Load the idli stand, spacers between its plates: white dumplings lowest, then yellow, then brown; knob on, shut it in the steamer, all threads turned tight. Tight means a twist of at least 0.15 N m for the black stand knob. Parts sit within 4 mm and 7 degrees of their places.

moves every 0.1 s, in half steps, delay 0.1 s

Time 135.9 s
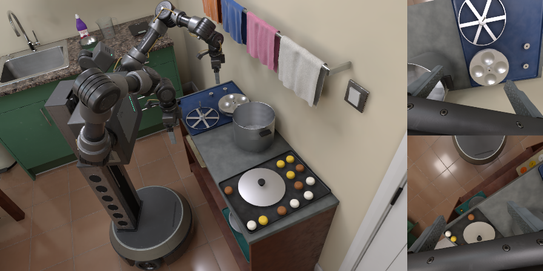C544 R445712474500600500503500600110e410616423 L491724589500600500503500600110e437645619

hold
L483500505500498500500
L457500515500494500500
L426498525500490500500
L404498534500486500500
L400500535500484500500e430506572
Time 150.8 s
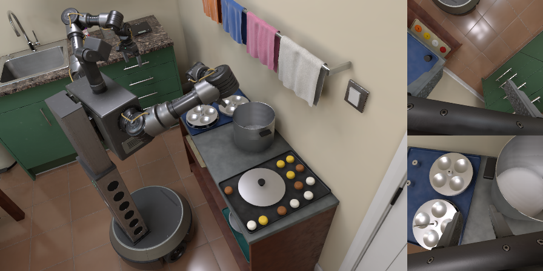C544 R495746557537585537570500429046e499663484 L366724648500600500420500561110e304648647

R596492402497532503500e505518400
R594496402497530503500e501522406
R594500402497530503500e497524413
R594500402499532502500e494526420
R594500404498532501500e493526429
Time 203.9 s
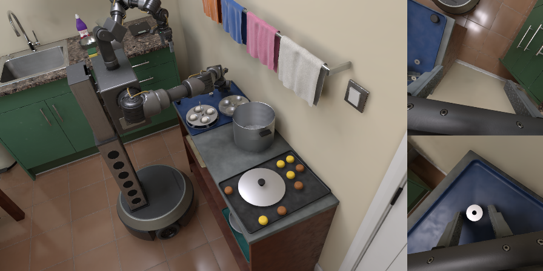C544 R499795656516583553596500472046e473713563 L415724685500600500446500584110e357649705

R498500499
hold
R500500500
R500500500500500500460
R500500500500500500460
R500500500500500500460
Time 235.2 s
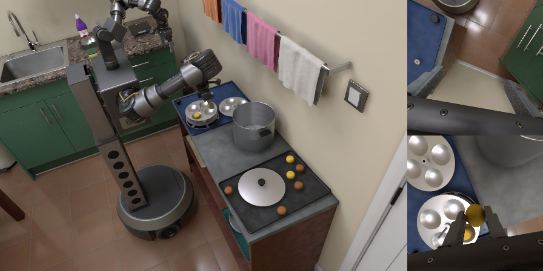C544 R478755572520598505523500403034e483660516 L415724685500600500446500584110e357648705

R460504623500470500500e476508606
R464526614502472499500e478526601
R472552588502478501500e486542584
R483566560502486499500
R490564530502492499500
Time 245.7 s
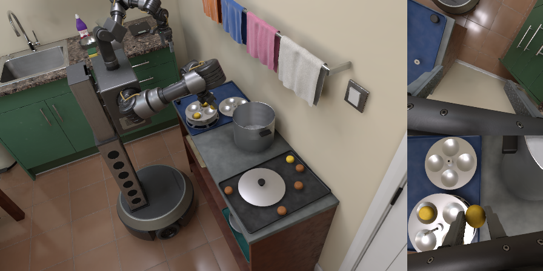C544 R482760573534591524558500418034e487667509 L415724685500600500446500584110e357649705

R467542564502498499500
R481538539
R493528517
R497514505
hold
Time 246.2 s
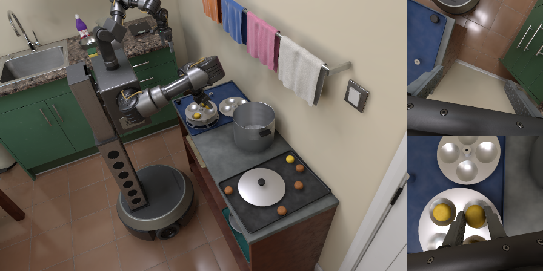C544 R475770586534591525559500419034e486676530 L415724685500600500446500584110e357649705

hold
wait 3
R501498498
hold
hold
R500500500
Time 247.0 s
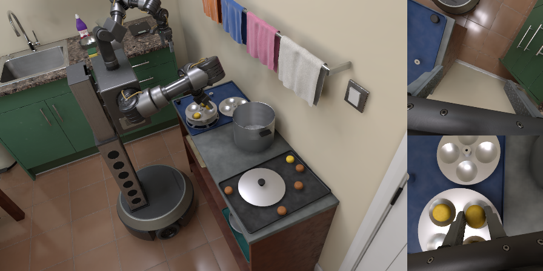C544 R475770586534591525559500419034e487676530 L415724685500600500446500584110e357649705

hold
R500510500
R500526500
R500536500
R500534500
R500524500
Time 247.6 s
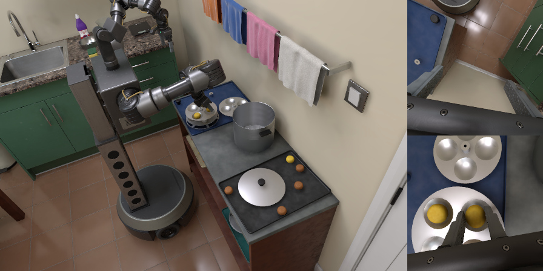C544 R475776586534591525559500419034e488682531 L415724685500600500446500584110e357649705

R500510500
hold
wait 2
R500500500500500500512
hold
hold
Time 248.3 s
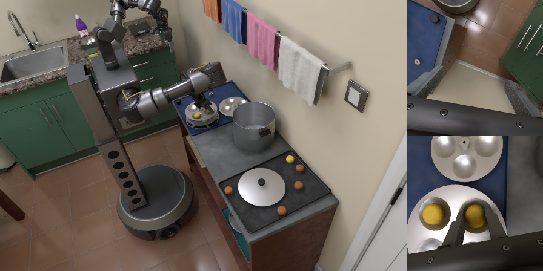C544 R475778586534591525559500419034e488683531 L415724685500600500446500584110e357649705

hold
hold
hold
R499484498
R501458498e492456494
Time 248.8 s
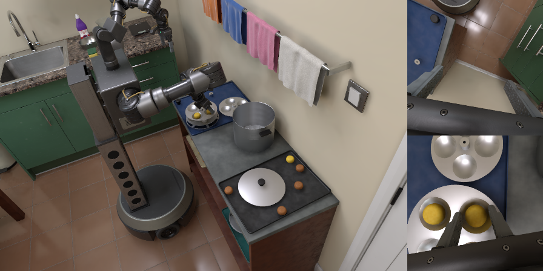C544 R475777586534591525559500419046e488683531 L415724685500600500446500584110e357649705

R510438484
R522436464500504500500
R540438438500506500500
R556438416500508500500
R566438407500510500500
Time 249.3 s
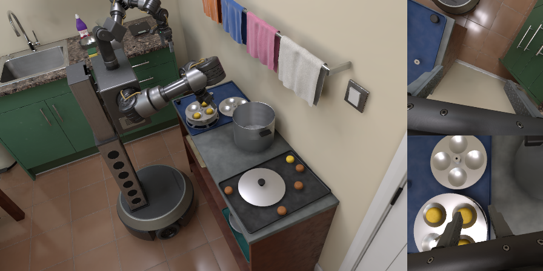C544 R482762576535590524556500417046e487671520 L415724685500600499446500584110e357649705

R569438406500510500500
R572444407500510500500e478480365
R576452406498510501500e471490377
R580462407498510501500e469504386
R586474405500512500500e470518396
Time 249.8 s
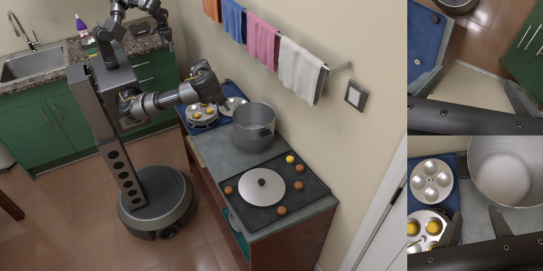C544 R501747552537591521549500413046e483665484 L415724685500600499446500584110e357649705

R592484405500512500500e473524412
R595492408500512500500e476526430
R598498411499512498500e481526445
R600500415499510498500e486522462
R603500418499510498500
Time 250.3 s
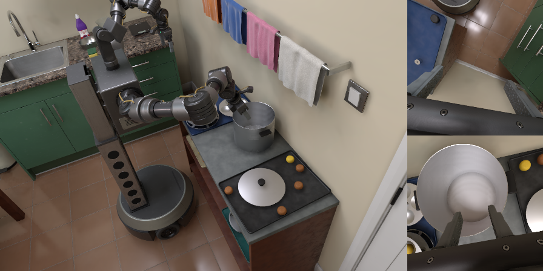C544 R525745527538591517539501408046e476671461 L415724685500600500446500584110e357649705

R608500421499512498500
R607506426499512498500
R609514431499512498500
R603536439498510499500
R593564449499510498500
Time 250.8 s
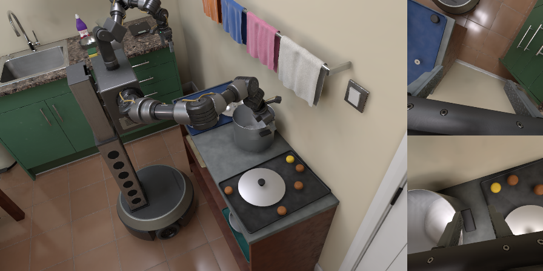C544 R553747507540591513530501405046e477676460 L415724685500600500446500584110e357649705

R580592459499508498500
R563608468499506498500
R550610479499504498500
R539600484499504498500
R529582491
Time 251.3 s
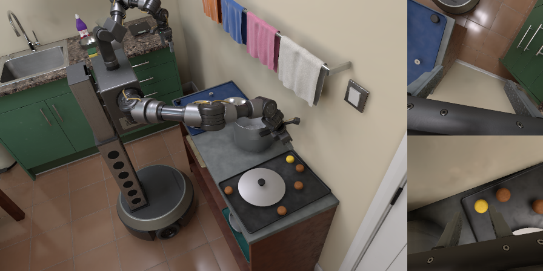C544 R571771497540591510525500403046e485690470 L415724685500600500446500584110e357649705

R516564499
R507540502
R501518504
R501504502
hold
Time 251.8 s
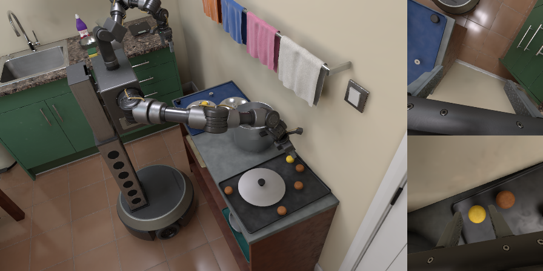C544 R574783496541591510524500403046e488699476 L415724685500600500446500584110e357649705

hold
R499526502
R498550501
R500556500
R502544499
R500526500
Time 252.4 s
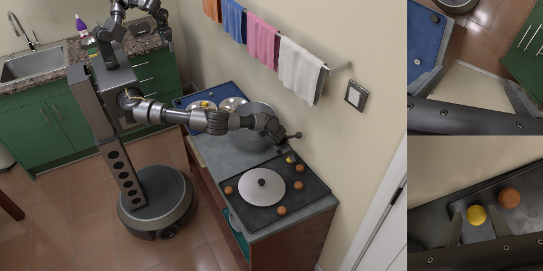C544 R574791496541591510524500403046e488705478 L415724685500600500446500584110e357649705

R498508501
hold
hold
R500500500500502500487
hold
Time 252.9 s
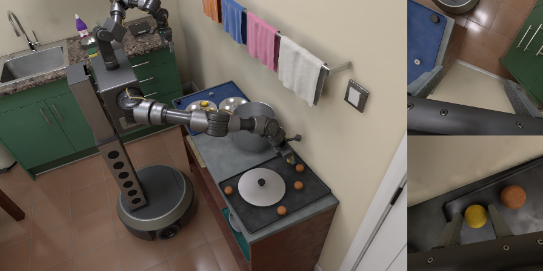C544 R574794496541591510524500403046e488707478 L415724685500600500446500584110e357649705

hold
hold
R500494500
R498468501e500470492
R497434503
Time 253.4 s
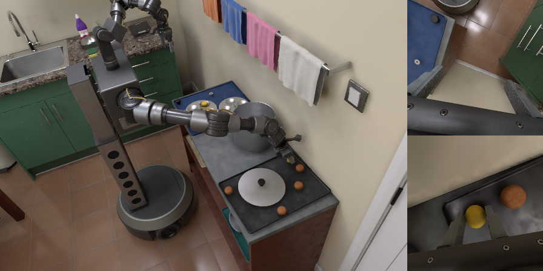C544 R574794496541591510523500403035e488707478 L415724685500600500446500584110e357649705

R486402510500498500500
R473384521
R464374528500496500500
R458378534
R450384542501494502500
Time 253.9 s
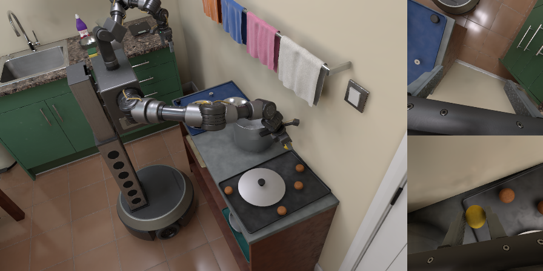C544 R569769500542590510525500403035e485689470 L415724685500600500446500584110e357649705

R440394550501494502500
R424420561501494502500e478446482
R411448571500492500500
R401476580498490501500
R398490585499490502500
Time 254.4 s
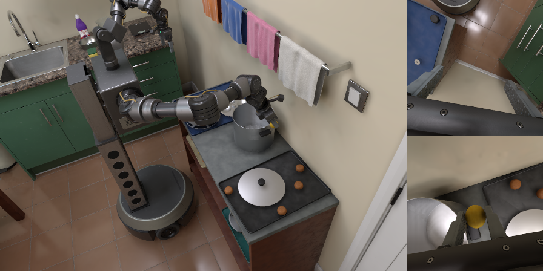C544 R552746514541590513530500405035e479675464 L415724685500600500446500584110e357649705

R395498588501490502500
R395500587501490502500e505480524
R393502587501490502500e509474537
R395502587501490502500e513474550
R395502587501490502500e515474562
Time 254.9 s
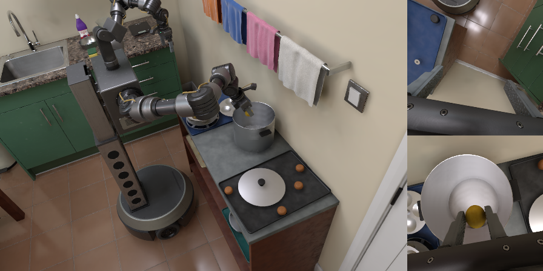C544 R522744538540590516539500408035e480669471 L415724685500600500446500584110e357648705

R395502587501490502500e515470577
R395506587501490502500
R393510587501490502500
R397514586500490500500e505464620
R395518587500490500500e491452636
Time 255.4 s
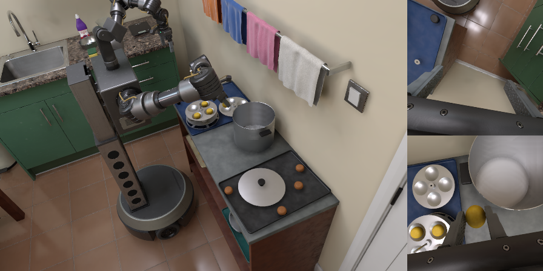C544 R495746560538590520547500412035e483660496 L415724685500600500446500584110e357648705

R396522584501490502500e482462641
R397524582501490502500e477478643
R396526584501490502500
R399528581501492502500
R402536578500492500500
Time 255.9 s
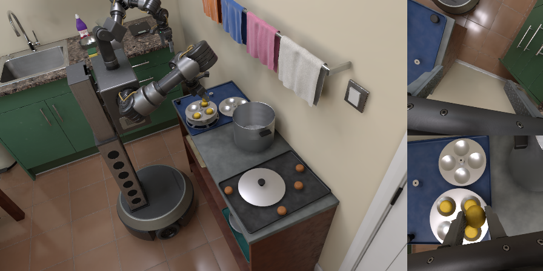C544 R470751580536590523554500416035e478654527 L415724685500600500446500584110e357648705

R409544572500492500500
R435554553500494500500
R460560533501496502500
R483556513e492548542
R496546501e499536523
